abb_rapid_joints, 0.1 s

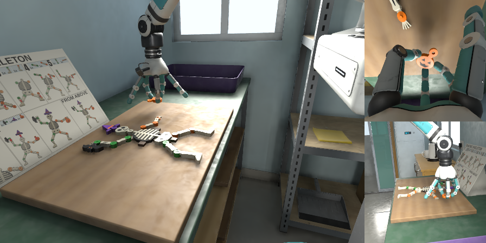R joints 19 54 80 0 46 38, 655 -210 75, 0 -1 -100, 54 -84 1, 38, tips 0 -27 146, 102 -33 138, 17 23 146, -15 21 146, -106 -34 136. Torso joints 712. Base. Camera 270 527 325, 33 -86 -39, -94 -35 -4
MoveAbsJ [19.4,53.7,79.8,-0.3,46.1,37.9], vmax, fine, tool0;
g_MoveTo 38.4;
Set_thumb [0.0,-27.0,146.2];
Set_index [102.0,-33.4,138.1];
Set_middle [17.1,22.8,146.1];
Set_ring [-15.4,21.0,146.3];
Set_little [-105.8,-34.2,135.6];
Set_torso [712.5];
Set_base [0.0,0.0,0.0];

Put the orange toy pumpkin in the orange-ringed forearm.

MoveAbsJ [17.3,48.8,90.1,0.2,40.9,56.6], vmax, fine, tool0;
g_MoveTo 23.4;
Set_thumb [0.0,-24.1,145.0];
Set_index [101.9,-33.4,138.2];
Set_middle [15.8,20.9,145.3];
Set_ring [-13.4,19.1,145.1];
Set_little [-106.1,-34.3,135.5];
